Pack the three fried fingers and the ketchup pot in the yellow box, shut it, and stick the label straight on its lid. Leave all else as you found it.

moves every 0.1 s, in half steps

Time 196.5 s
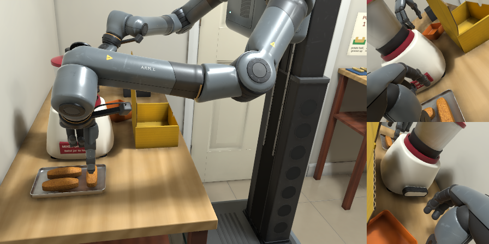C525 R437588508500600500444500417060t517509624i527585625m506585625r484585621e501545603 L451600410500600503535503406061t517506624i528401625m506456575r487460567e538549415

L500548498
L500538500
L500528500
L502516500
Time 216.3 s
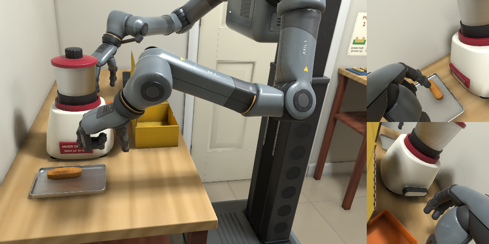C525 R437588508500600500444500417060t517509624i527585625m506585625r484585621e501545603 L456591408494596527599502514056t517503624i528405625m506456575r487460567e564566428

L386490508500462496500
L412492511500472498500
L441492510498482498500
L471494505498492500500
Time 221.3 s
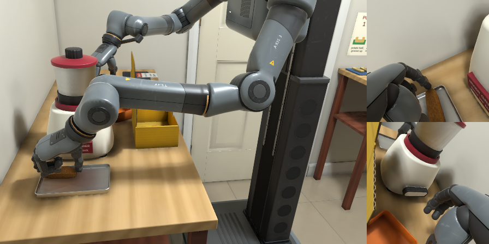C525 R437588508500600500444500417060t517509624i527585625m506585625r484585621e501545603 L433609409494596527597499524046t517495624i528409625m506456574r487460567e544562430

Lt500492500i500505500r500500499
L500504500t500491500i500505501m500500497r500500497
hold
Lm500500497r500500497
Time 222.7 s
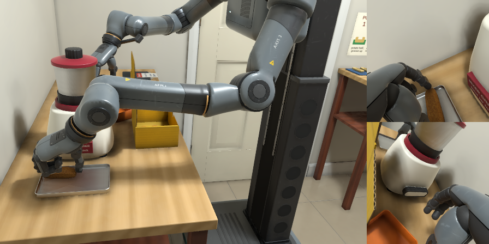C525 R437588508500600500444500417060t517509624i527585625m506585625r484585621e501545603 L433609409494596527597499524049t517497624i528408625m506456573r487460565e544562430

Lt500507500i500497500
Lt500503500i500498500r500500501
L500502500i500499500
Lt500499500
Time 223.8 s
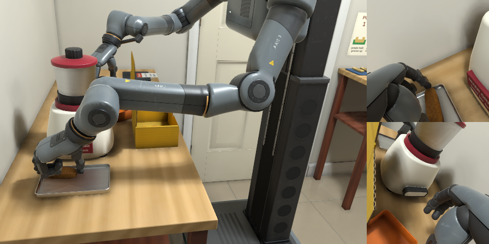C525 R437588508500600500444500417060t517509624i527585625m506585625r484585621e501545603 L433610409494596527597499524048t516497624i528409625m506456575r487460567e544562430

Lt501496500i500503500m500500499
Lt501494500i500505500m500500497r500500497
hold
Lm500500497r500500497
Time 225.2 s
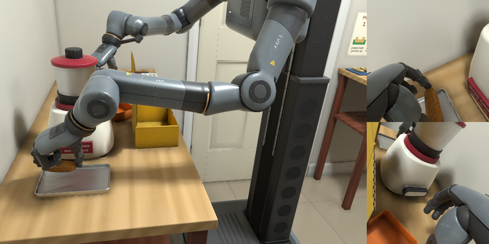C525 R437588508500600500444500417060t517509624i527585625m506585625r484585621e501545603 L434603410494596527597500523046t517496623i527410625m506456568r487459561e545562429

L554442504498520500500
L586454507496532500500
L610464510494540499500
L621468511494546501500e591504480
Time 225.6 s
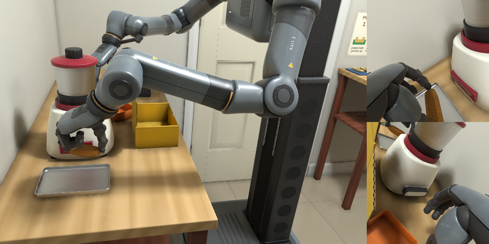C525 R437588508500600500444500417060t517509624i527585625m506585625r484585621e501545603 L447594411498597525600500507046t517496623i527410625m506456568r487459561e559563424

L627468514494548501500e593500482
L629468514494550501500e593492482
L627472514496550500500
L627474514496550502500
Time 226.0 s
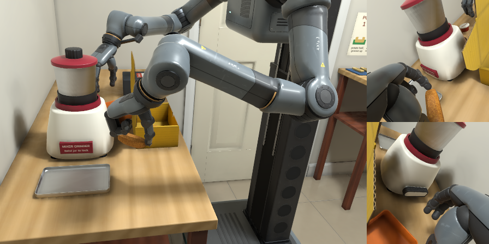C525 R437588508500600500444500417060t517509624i527585625m506585625r484585621e501545603 L478586413505598517595501467046t517496623i527410625m506456568r487459561e579562421

L609482516496544502500i500506501
L585492517496538502500
L558500537496536502500
L535504568496536502500
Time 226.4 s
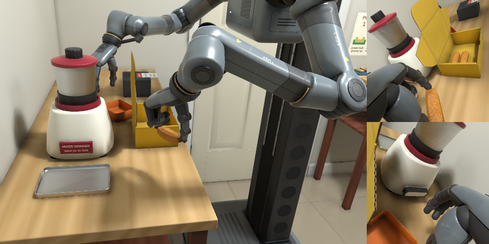C525 R437588508500600500444500417060t517509624i527585625m506585625r484585621e501545603 L497584418507599511581501441046t517496623i527411625m506456568r487459561e593559421

L515506598496538504500
L503502621493542505500e493508507
L494500628493542505500i500505500e477512506
L490498632495540506500
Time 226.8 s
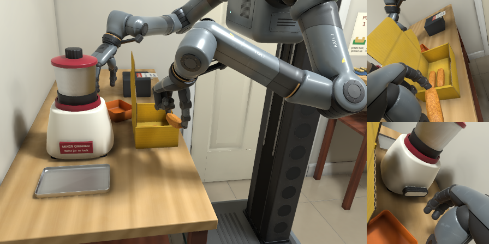C525 R437588508500600500444500417060t517509624i527585625m506585625r484585621e501545603 L499584443505600504559500419046t517496623i527411625m506456568r487459561e593560423

L486498627497536506500
L485498621497534508500
L487498601497528508500
L492498574500520504500e463514510
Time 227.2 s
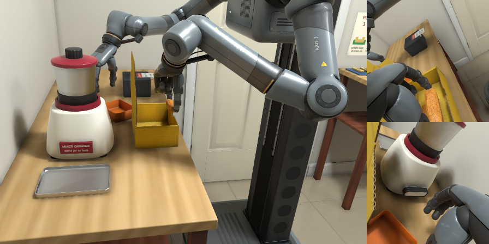C525 R437588508500600500444500417060t517509624i527585625m506585625r484585621e501545603 L495584468501600500537499407046t517496623i527411625m506456568r487459561e582562422

L495498542502512502500
L498500516
hold
hold
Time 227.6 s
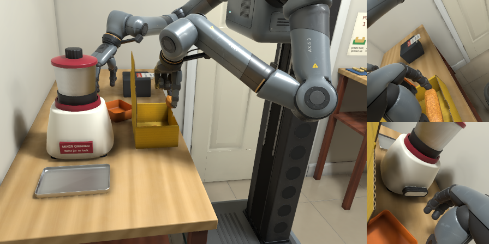C525 R437588508500600500444500417060t517509624i527585625m506585625r484585621e501545603 L495584474500600500532500405046t517496623i527411625m506456568r487459561e579563423

hold
L492520499
L486542498500498500500
L486558496
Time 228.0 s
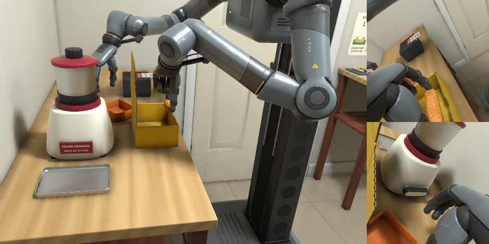C525 R437588508500600500444500417060t517509624i527585625m506585625r484585621e501545603 L493588473500600500533500405045t517496623i527411625m506456568r487459561e579564424

L488564497
L494560499
L498556500
L500550500
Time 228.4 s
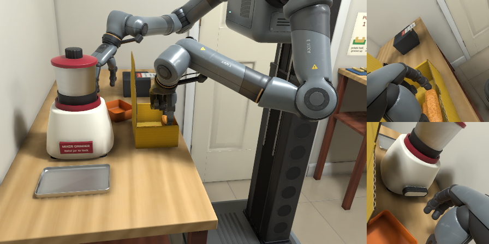C525 R437588508500600500444500417060t517509624i527585625m506585625r484585621e501545603 L491602473500600500533500406045t517496623i527411625m506456568r487459561e580564425

L500544500e509506513
L500534500
L500524500
L500512500
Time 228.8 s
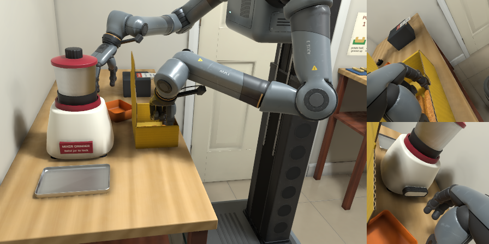C525 R437588508500600500444500417060t517509624i527585625m506585625r484585621e501545603 L491609473500600500533500406046t517496623i527411625m506456568r487459561e581565427

hold
hold
Lt501495501i500504500m500500501
Lt500500501i500500501m500500503r500501503
Lt500505500i500496500m500500506r500501505
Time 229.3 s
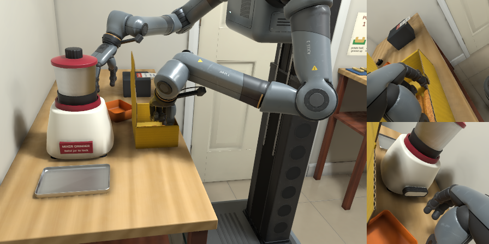C525 R437588508500600500444500417060t517509624i527585625m506585625r484585621e501545603 L491610473500600500533500406047t516497624i528410625m506456569r487459561e582565427

Lt500506500i500495500m500500506r500501505
Lt501506500i501495500r500500504
Li500497500r500500502
R488500503500504500500 L500486500t500501500
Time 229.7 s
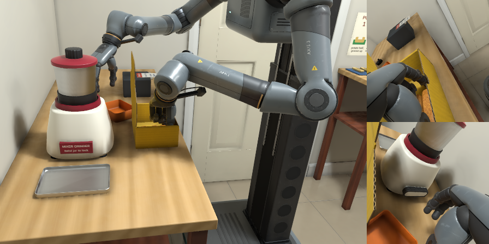C525 R437588508500600500444500417060t517509624i527585625m506585625r484585621e501545603 L491610473500600500533500406056t517503624i528404625m506457575r487460566e582565427

R463500504500508500500 L500464500
R437502507500512500500 L500442500
R412504511500518500500 L500428500
R412504511500520500500 L503430488
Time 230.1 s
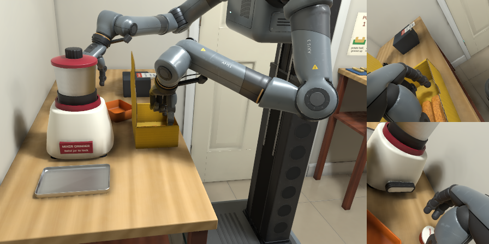C525 R425589510500600500437500423060t517509624i527585625m506585625r484585621e496544598 L492599473500600500533500406056t517503624i528404625m506456575r487460567e580564425

R433502509500516502500 L510444467500498498500
R459500506500508502500 L517456439502498496500e516488484
L524464414505498494500e526484481
L525468402505496494500e529480477
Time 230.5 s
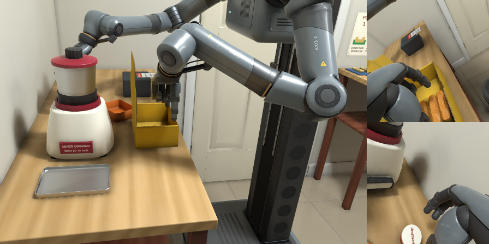C525 R415589511500600500431500427060t517509624i527585625m506585625r484585621e493543594 L495588461502600502534501406056t517503624i528404625m506456575r487460567e584561421

R500500500 L523466398505494494500e527478477
L517462397507492495500e518480480
L511460397506490497500e510482483
L501454403508486499500e500488484
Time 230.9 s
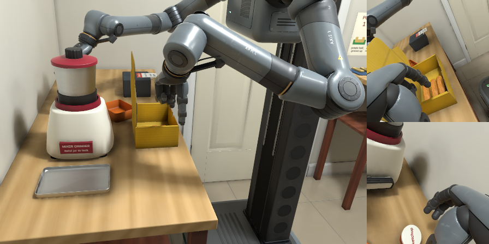C525 R415589511500600500431500427060t517509624i527585625m506585625r484585621e493543594 L499580439504600507540504408056t517503624i528404625m506456575r487460567e588557417

L485446414510478501500
L463444438510476503500
L436442463508478505500
L415446489503482506500
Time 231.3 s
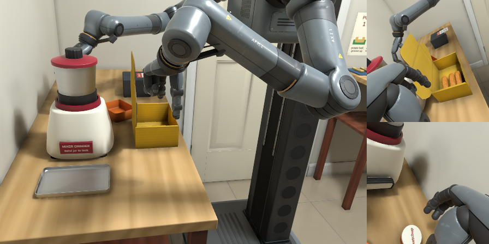C525 R415589511500600500431500427060t517509624i527585625m506585625r484585621e493543594 L494570425501599514552511416056t517503624i528404625m506456575r487460567e582556413

L405454508499486508500
L416464515499488508500
L438474515499492506500
L462484512
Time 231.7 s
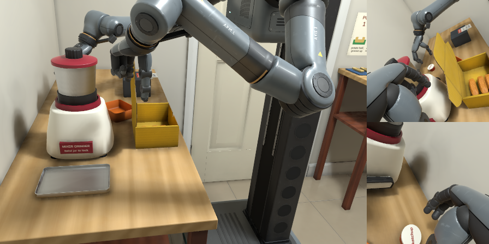C525 R414589511500600500431500428060t517509624i527585625m506585625r484585621e493543594 L475560426495599515560515421056t517503624i528404625m506456575r487460567e567554410

L485494506
hold
L500500500
hold
Rt500499499i500501500m500499500
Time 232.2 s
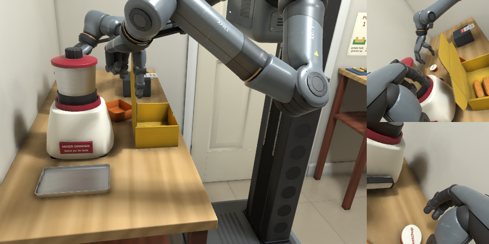C525 R415589511500600500431500427060t517509624i527585625m506585625r484585621e493543594 L472559427494599514560515422056t517503624i528404625m506456575r487460567e565553410

Rt500494500i501506501m500488496r501494499
Rt500487500i501511501m500471482r502473489
Rt500483499i502517499m500464464r503457466
Rt500484498i501511499m500472460r502464451
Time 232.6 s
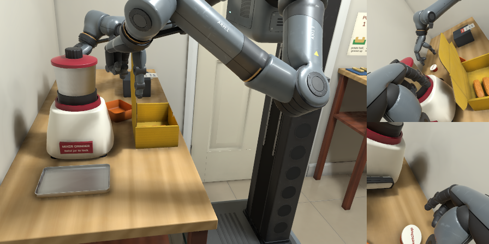C525 R415589511500600500431500427062t517500624i528594626m506564614r485567615e493543594 L472559427494599514560515422056t517503624i528404625m506456575r487460567e565554410

Ri501508498m500487472r501483459
Rr500497478
Rm500499494
Rm500500496
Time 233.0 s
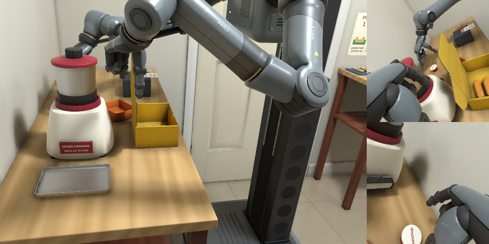C525 R415589511500600500431500427070t517487622i529605624m506544578r487540568e493543594 L472559427494599514560515422056t517503624i528404625m506456575r487460567e565554410

R500502500502498502500t500505501i499490501r500500499
R500504500504492504500t500511502i498484502
R498508498507486507500i499486501
R496514498511478511500t500512500i499495500
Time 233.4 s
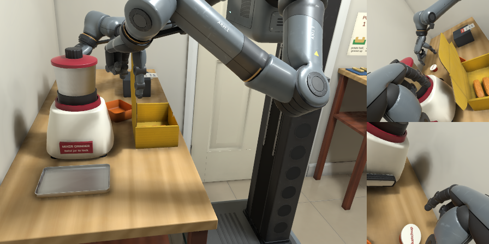C525 R414590511497600503435500424054t517496624i528591625m506544575r487540567e493543594 L472559427494599514560515422056t517503624i528404625m506456575r487460567e565554410

R496516498512474515500t500504500i500497500
R498518498512474517500t500504500
R498518498512472517500t500502500m500500499
R498516498512472517500t500507500i500495500m500500498r500500498
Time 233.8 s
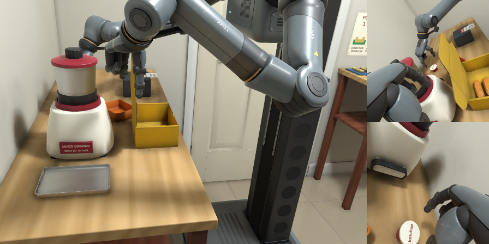C525 R413594510483598510452501412047t517502624i527588625m506544575r487540567e492542593 L472559427494599514560515422056t517503624i528404625m506456575r487460567e565554410

R496518500510472517500t499500500i500501500m500500499r500501500
R496522500508472517500t500504500i500496500r500500499
R498526500508474519500t500499500i500502500m500500501r500500501
R498532500506476519500
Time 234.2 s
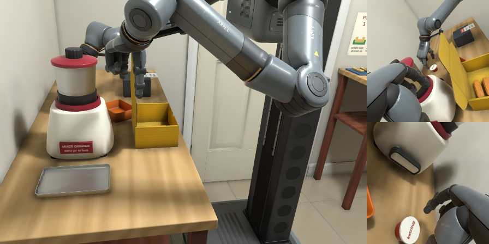C525 R412598510468594512470503404042t517506624i527585625m506544574r487540566e492541594 L471559427494599514560515422056t517503624i528404625m506456575r487460567e565554410

R498538500504480515500
R498540500503486508500
R500538500502492504500
R500532500
